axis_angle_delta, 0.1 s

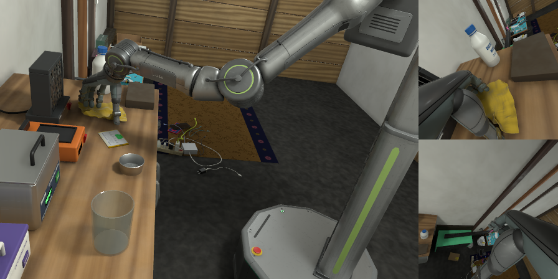R 672 -22 1725, 0 0 -100, 100 0 0, 114, tips 18 -13 147, 25 124 148, 5 125 149, -15 125 145, -33 123 122. L 713 496 818, 0 1 -100, -95 30 0, 113, tips 18 12 147, 24 -114 151, 5 -123 149, -15 -125 145, -33 -122 123. Camera -11 1275 1365, 36 -79 -50, -85 -49 17

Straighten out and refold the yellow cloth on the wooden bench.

right position: 0.1 0.0 0.0; thumb: 0.0 0.0 0.0
left position: -0.3 -0.2 -0.6; rotation: 0.01 0.84 0.54 2.1; gripper: 11.2; thumb: 0.0 0.0 0.0; index: 0.0 -0.1 0.0; middle: 0.1 0.3 0.0; ring: 0.0 0.0 0.0; little: 0.0 0.0 0.0
